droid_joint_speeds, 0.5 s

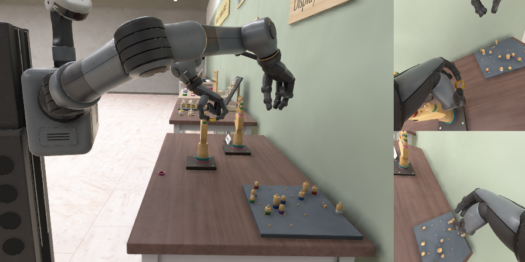R joints 101 76 -83 97 97 -60 24, 661 -204 1042, 0 1 -100, 93 37 0, 22, tips 17 27 123, 25 66 125, 6 66 124, -13 40 67. L joints 91 59 -69 107 -106 70 -107, 531 -10 956, -1 -21 -98, -100 6 -1, 10, tips 17 -28 107, 25 -64 109, 6 -45 63, -14 -42 56. Torso joints 511. Base. Camera 223 -974 1156, 24 94 -23, 97 -25 3

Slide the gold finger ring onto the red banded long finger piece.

[0.00, 0.00, 0.00, 0.00, 0.00, 0.00, 0.00, 0.77, 0.000, 0.000, 0.000, 0.000, 0.000, 0.000, 0.000, 0.000, 0.000, 0.000, 0.000, 0.000, -0.17, 0.63, 0.15, 0.12, 0.29, -0.08, -0.40, 1.00, 0.000, 0.000, 0.000, 0.000, 0.000, 0.000, 0.000, 0.000, 0.000, 0.000, 0.000, 0.000, 0.000, 0.000, 0.000, 0.000]
